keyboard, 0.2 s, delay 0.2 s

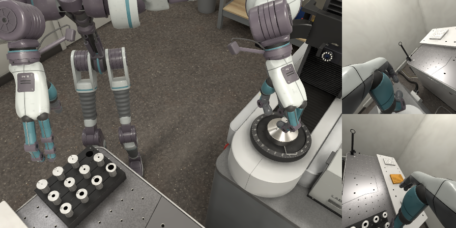R -292 567 440, 0 100 0, 8 0 -100, 119, tips 21 -14 152, 30 130 154, 6 130 155. L 259 604 495, 0 100 0, -49 0 87, 14, tips 24 -33 133, 26 -81 135, 8 -55 93. Camera 954, -1 76 65, 100 1 0

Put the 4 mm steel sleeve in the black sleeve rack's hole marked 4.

L> x3 index 0 -1 1
